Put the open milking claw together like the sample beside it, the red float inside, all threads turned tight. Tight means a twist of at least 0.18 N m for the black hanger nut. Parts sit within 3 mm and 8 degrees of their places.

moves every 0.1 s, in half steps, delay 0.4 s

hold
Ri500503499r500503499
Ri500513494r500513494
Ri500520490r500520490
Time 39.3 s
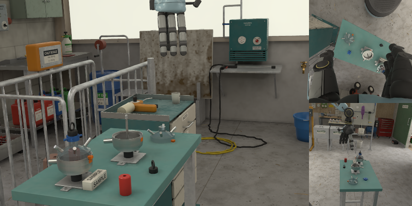C513 R512526576500600500504500400152t500408676i530590678m500590678r470590678e601401529

Ri500527483r500527483
Ri500521485r500521485
Ri500513489r500513489
Ri500507494r500507494
hold
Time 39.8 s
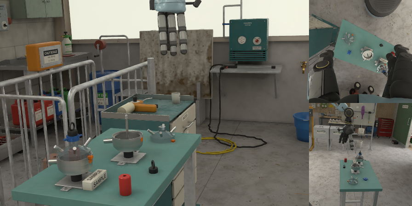C513 R512526576500600500504500400152t500407676i530610668m500590678r470610668e601401529

hold
R498504492t500504500m500497500
R492510482500502500500t500507500m500493500
R483524462500506500500t500510500m500490500
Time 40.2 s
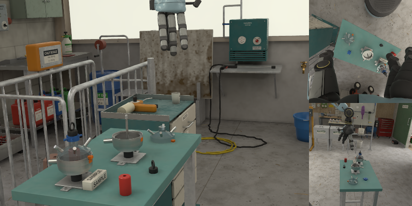C513 R512526576500600500504500400152t500407676i530625657m500590678r470625657e601401529

R474540439500512500500t500510499m500490499
R466554418500518500500t500510499m500490499
R460558407500524500500t500508500m500490500
R457562402500528500500t500506500m500490500
R457564402500530500500t500506500m500490500
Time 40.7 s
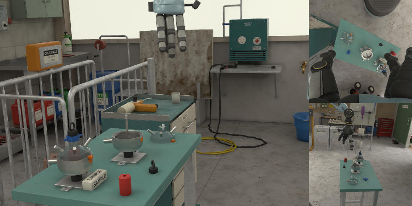C513 R509530571500600500501500400141t500416676i530625657m500581679r470625657e598402528

R459566401500532500500t500507500m500489500
R460566403499534503500t500508500m500489500
R458564404499536503500t500508500m500489500
R458566404498536501500t500508500m500489500
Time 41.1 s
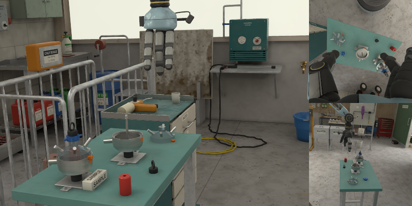C513 R502542553501600500484500401119t500426676i530625657m500568678r470625657e589404525

R458568404500536500500t500509499m500489500
R460568403501534502500t500509499m500488500
R461568405501534502500t500509500m500488500
R459570406499534503500t500509500m500488500
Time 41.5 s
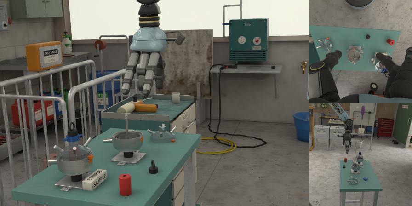C513 R493555533500600500460500408097t500434676i530625657m500554678r470625657e576409520

R459574408498532501500t500509500m500490500
R462576411498528501500t500510500m500495500
R465574416499524503500t500511500m500497500
R470574425501522502500t500512500
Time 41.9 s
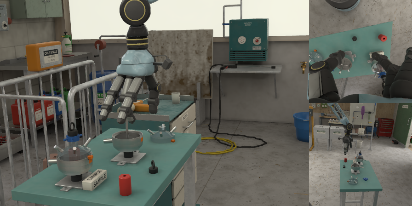C513 R485569513501600501439501421073t500444676i530625657m500540678r470625657e562417511

R478562446501516502500t500512500
R486546469t500502500i500499501m500494499r500499501
R494526490499504503500t500507498i500494505m500484496r500494505
R499512498t500502500i500500501m500501500r500500501
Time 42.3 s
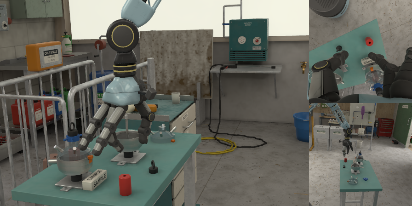C513 R478585496500600500424500435055t500455676i530625657m500533678r470625657e549427501

R502504499498500501500t500503500m500502501
R500502500t500502501m500508502
Rm500504501
Ri500501499r500501499
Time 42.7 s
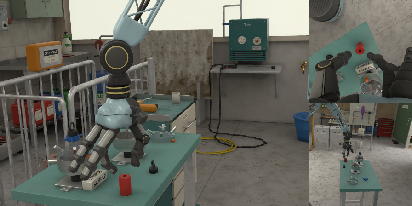C513 R475593490500600501420501440037t500463675i530622659m500523676r470622659e544431497

hold
hold
R501512502
R501526502
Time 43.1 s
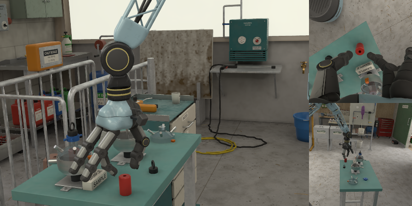C513 R475594490500600500421500439042t500466676i530624657m500531678r470624657e544432498

R501538502
R500538500t500502500m500498500
R500526500t500505500m500495500
R500512500t500505500m500495500
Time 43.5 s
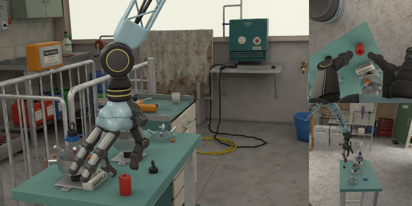C513 R475596490500600500421500439042t500466676i530624657m500531678r470624657e543433498

Rt500505500m500495500
Rt500505500m500495500
Rt500505500m500495500
Rt500505500m500495500
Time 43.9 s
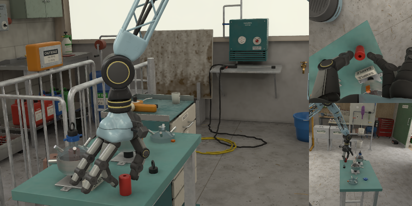C513 R475602490500600500421500439034t500470676i530624657m500527678r470624657e540436498

Rt500502499i500499501m500496498r500499501
Rt500505498i500495504m500491497r500495504
Rt500508497i500493506m500486495r500493506
R500494500i500492506r500492506
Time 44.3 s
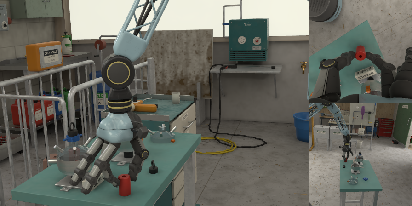C513 R475602490500600500421500439028t500473676i530624657m500524679r470624657e540436498

R500482500t500509497i500492506r500492506
R501460502i500492506r500492506
R501434506i500492505m500487496r500492505
R500412516i500492505r500492505
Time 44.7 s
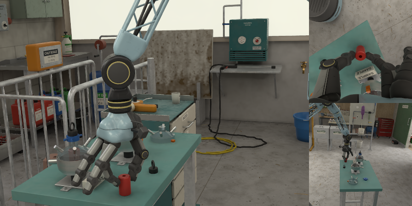C513 R475601490500600500421500439026t500474676i530618662m500523678r470618662e540436498

R500400528i500492505r500492505
R498400545499506498500i500492505r500492505
R498406561499516498500i500492504r500492504
R498416577502532499500i500492504r500492504
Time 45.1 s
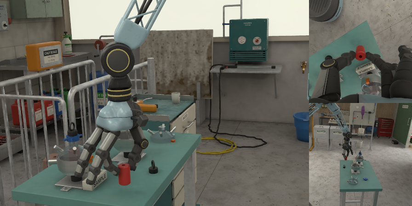C513 R475589491500600500421500439025t500474675i530608669m500523678r470608669e546429499

R498428589502548499500
R498442596499564498500
R496456606499572498500
R495468611500576500500
